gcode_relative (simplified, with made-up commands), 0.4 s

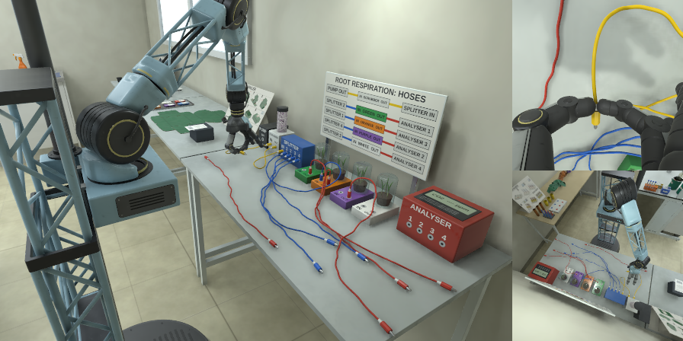R 625 411 84, 4 0 -100, 97 25 4, 1, tips 0 -15 159, 30 115 164, 0 9 161, -30 115 165. Base. Camera -23 -838 659, 46 78 -43, 86 -51 0

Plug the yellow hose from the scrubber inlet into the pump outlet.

G91 G1 X42.3 Y60.8 Z-0.1 A2.1 B-1.6 C27.2 S0.0
